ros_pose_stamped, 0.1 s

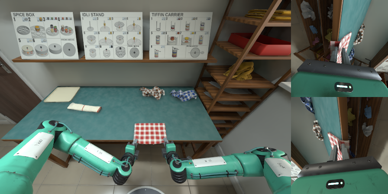R 444 -128 801, 88 10 -47, -47 -5 -88, 14. L 435 62 802, 86 -20 -46, 46 -5 88, 14. Base. Head 0 42. Camera 138 0 1466, 74 0 -67, 0 -100 0
right_pose: {position: {x: 0.4435, y: -0.1282, z: 0.8009}, orientation: {x: -0.638, y: 0.574, z: -0.340, w: 0.384}}
right_gripper: {position: 0.0140}
left_pose: {position: {x: 0.4349, y: 0.0624, z: 0.8019}, orientation: {x: 0.655, y: 0.550, z: 0.309, w: 0.416}}
left_gripper: {position: 0.0136}
base: {forward: 0.0000, left: 0.0000, turn_left: 0.000}
head: {pan: 0.000, tilt: 0.733}

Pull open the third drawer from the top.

right_pose: {position: {x: 0.4399, y: -0.1283, z: 0.8003}, orientation: {x: -0.636, y: 0.573, z: -0.343, w: 0.387}}
left_pose: {position: {x: 0.4318, y: 0.0628, z: 0.8014}, orientation: {x: 0.654, y: 0.548, z: 0.312, w: 0.418}}
base: {forward: 0.0001, left: 0.0001, turn_left: 0.000}
